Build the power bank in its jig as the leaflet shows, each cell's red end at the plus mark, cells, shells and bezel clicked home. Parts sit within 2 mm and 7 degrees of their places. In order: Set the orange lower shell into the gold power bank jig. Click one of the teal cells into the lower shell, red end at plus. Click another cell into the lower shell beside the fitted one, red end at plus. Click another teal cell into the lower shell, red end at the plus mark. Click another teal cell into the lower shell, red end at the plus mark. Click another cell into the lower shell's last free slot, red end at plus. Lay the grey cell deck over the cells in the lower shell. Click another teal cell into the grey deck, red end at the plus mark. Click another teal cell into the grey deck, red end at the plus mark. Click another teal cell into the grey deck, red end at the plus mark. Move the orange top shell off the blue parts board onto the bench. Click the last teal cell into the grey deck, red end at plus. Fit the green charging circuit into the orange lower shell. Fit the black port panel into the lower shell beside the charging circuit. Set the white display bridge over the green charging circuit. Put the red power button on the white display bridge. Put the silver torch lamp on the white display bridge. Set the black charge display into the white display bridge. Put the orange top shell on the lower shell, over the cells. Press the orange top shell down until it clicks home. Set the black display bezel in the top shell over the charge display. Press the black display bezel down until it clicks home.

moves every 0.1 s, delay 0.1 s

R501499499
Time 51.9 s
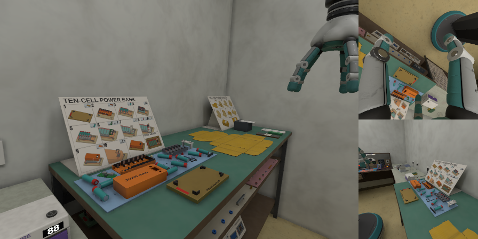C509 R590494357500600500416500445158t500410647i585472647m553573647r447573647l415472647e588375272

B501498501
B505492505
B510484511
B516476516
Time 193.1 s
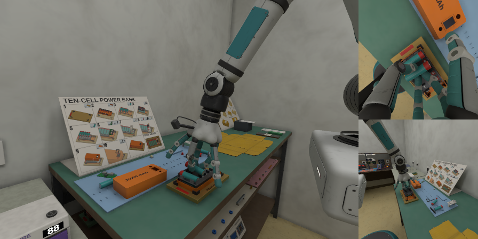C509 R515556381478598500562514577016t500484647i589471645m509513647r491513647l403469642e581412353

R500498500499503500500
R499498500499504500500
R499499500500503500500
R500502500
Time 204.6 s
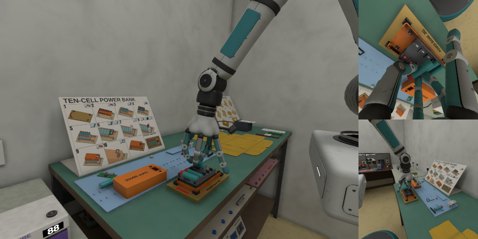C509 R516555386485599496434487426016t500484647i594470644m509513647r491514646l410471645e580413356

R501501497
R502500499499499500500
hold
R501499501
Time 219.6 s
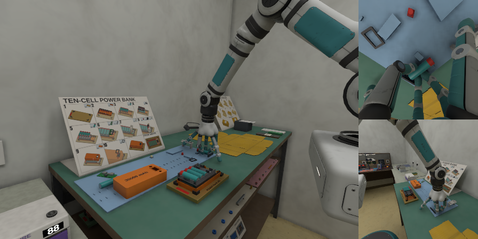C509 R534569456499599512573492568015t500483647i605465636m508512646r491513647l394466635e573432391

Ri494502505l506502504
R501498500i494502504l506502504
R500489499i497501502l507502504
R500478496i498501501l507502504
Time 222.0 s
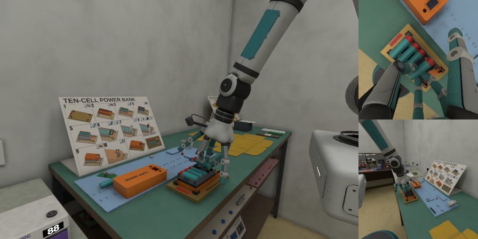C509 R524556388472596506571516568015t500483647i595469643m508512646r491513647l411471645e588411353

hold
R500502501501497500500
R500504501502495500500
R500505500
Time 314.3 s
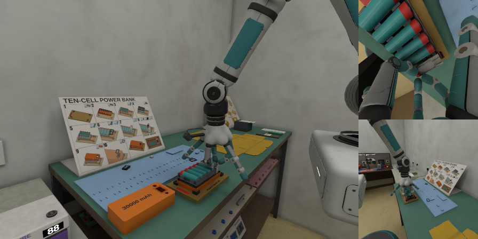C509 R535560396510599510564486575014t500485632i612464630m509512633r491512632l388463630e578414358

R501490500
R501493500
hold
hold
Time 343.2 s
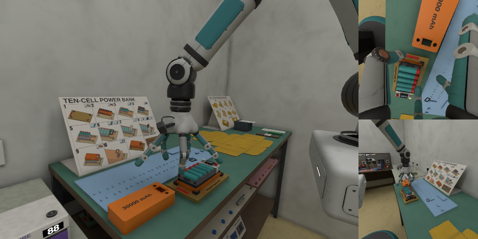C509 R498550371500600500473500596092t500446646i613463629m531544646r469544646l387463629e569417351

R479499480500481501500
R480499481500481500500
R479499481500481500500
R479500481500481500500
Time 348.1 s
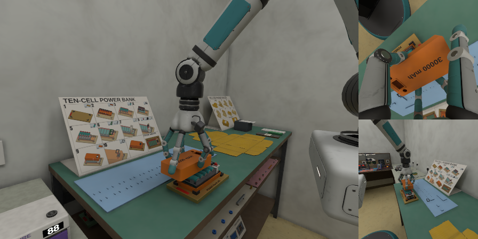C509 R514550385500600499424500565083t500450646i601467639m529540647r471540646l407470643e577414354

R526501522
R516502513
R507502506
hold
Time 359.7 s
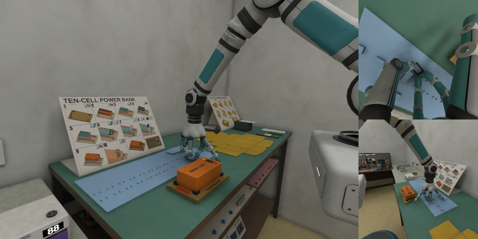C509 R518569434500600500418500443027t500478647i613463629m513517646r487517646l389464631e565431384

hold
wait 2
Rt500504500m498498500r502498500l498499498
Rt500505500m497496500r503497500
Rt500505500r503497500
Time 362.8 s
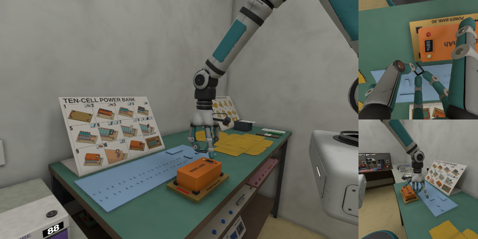C509 R526552408500600499407500537021t500482647i609464633m511515646r489515646l394465635e579415363

R509499477500526500500
R506500483499519500500
R504503490499512500500
R503503495500506500500
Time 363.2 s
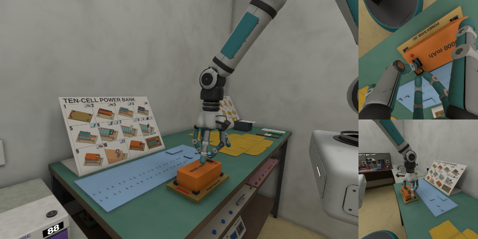C509 R529552401500600499423500563021t500482647i609464633m511515646r489515646l394465635e582413359

hold
hold
hold
hold
hold
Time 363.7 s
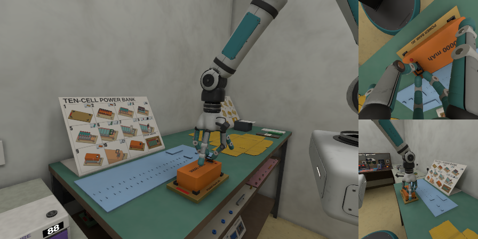C509 R529553400500600499424500564021t500482647i609464633m511515646r489515646l394465635e582413359

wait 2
R501502500
R501504500499500499500
R501504500
R501504500
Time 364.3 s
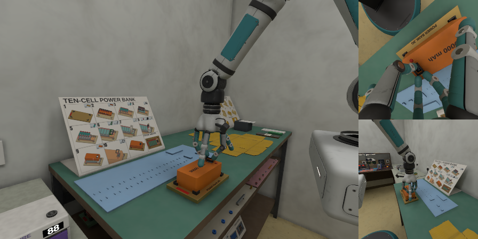C509 R529554400501600499424502564021t500482647i609464633m511515646r489515646l394465635e580414360

hold
hold
hold
Rr501499499
Rt500500499i501500499m500500499r500500499l497499498
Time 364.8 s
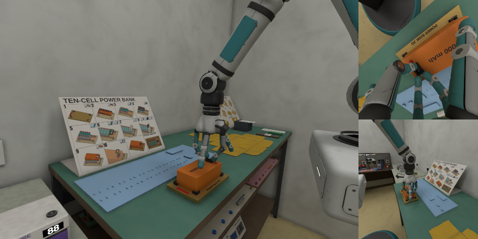C509 R529555400501600499424502564021t500482647i609464633m511515646r489515646l394465635e580414361

Rt500497499i503499497m501501500r499501500l494498495
Rt500496500i504499496m502502501r499502501l494498495
Ri504499496m502502501
Rr499501500
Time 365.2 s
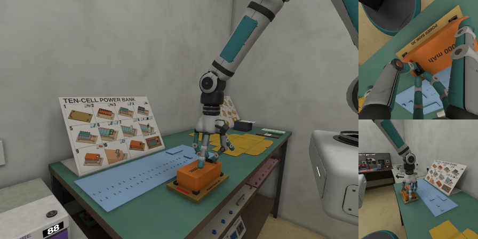C509 R529555400501600499424502564026t500479647i610464632m513517647r488517647l388463630e580414361

Ri503499498m500501500
hold
R501497500i503499497
R501493500
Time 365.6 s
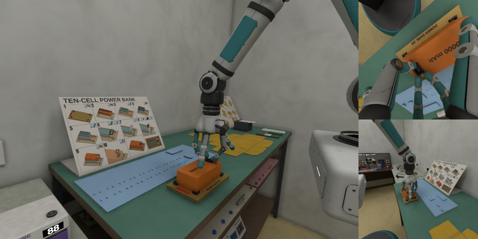C509 R529555400501600499424502564026t500478647i612464630m512517647r488517646l387463629e580414361

R501492500
hold
hold
hold
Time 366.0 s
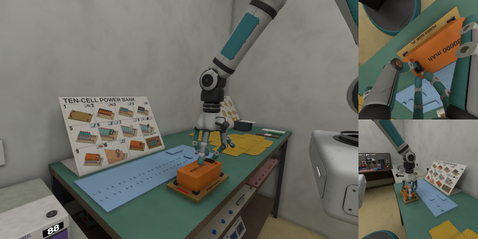C509 R529553400501600499424502564026t500478647i613464629m512517647r488517646l387463629e581413360

Rt500504500m498497500r502498500
Rt500507500m497495500r504495500
Rt500505500r506492500
Rt500506500m497495500r503496500
Rt500505500m497495500r503496500
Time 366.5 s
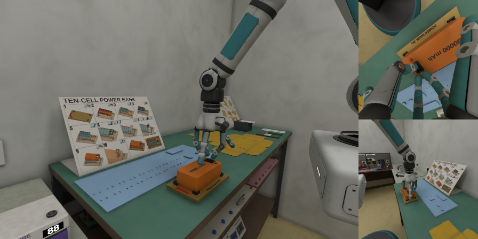C509 R529553400501600499424502564013t500486647i613464629m509512647r492511647l387463629e581413360

Rt500506498i499500501m497496498r502497498
Rt500516490i496501504m491487491r509487492l502501502
Rt500502499i500500499m498498499r501498499l500500499
Rt500508496i499501501m494493496r505494496l502501501
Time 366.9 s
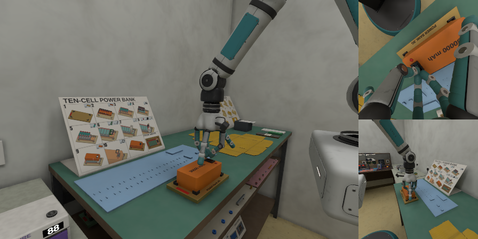C509 R529553400501600499424502564000t500494643i611464631m507506645r494506645l389464631e581413360

Rt500501500i493502506m496498499r503499499l506502505
Rt500495503i503499498m500503502r500503502l498500499
Ri504499496r500503502l497499498
R502501500i504499497m500502501
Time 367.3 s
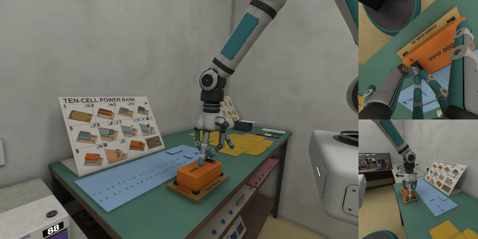C509 R529553400501600499424502564005t500490646i609465633m507509647r493508647l388464630e581413360

R503505499501500501500i504499496m499501500
R503509499
R502510499i503499497
R502508500
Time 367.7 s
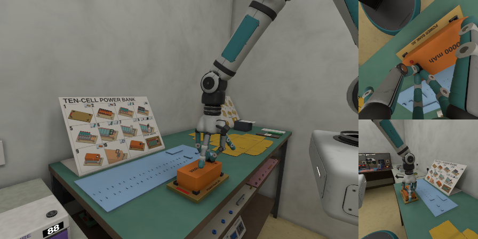C509 R529555400500600500424500564005t500489647i612464630m507507646r493507646l387463629e580414360

hold
R503507498m499503501r501503501
Rr501504502
Rm498504502
Rm498504502r502505502
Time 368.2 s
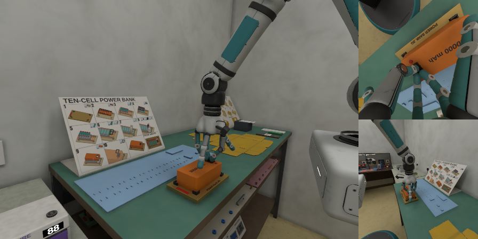C509 R529555400499600500424499564004t500489647i613464629m507507646r493507646l387463629e580414361

Rm498505502
R503501499t500496500m501509502r499509502
R503491499t500493500m503513502r497513502
R503478499t500490500m506516501r494516501
R505464497t500489500m507510500r493509500
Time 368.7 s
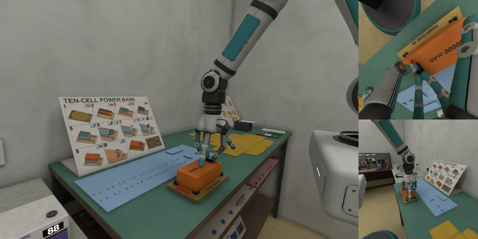C509 R530549399500600500424500564026t500481647i613464629m510520647r489520647l387463629e583413358

R510459493t500489500m508506500r492506500
R517460488t500489500m507505500r493505500
R522466484500500500500t500489500m507506500r493507500
R525471481t500490500m506507500r494508500
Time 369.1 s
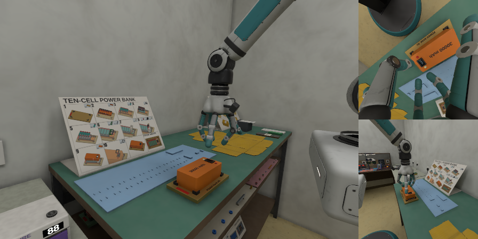C509 R536535395500600500424500564046t500469647i613464629m518525647r482525647l387463629e598408346

R523478483
R517485487
R510492493
R504496498
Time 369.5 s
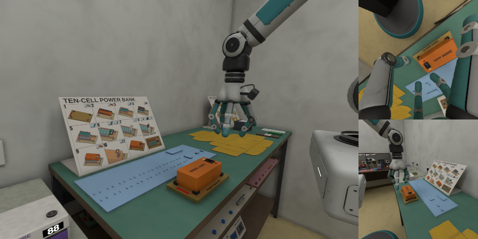C509 R543528389500600500424500564059t500462647i613464629m522530647r478531647l387463629e610408337

R502499500
hold
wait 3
R500500501
hold
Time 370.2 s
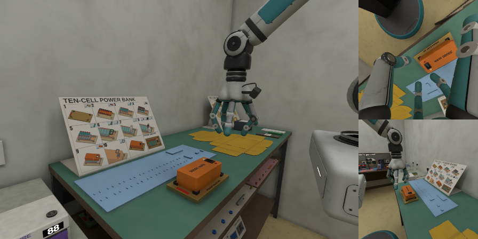C509 R543528389500600500424500565059t500462647i613464629m522531647r478531647l387463629e610408337

hold
hold
hold
hold
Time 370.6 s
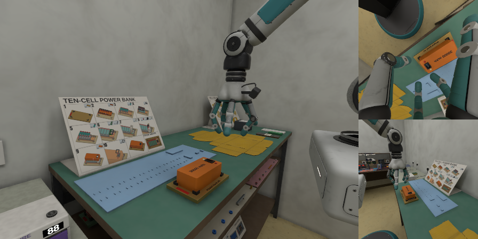C509 R543528389500600500424500565059t500462647i613464629m522531647r478531647l387463629e610408337

hold
hold
hold
hold
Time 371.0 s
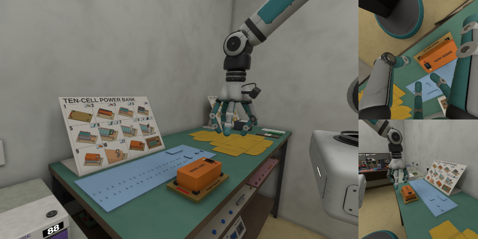C509 R543528389500600500424500565059t500462647i613464629m522531647r478531647l387463629e610408337

done
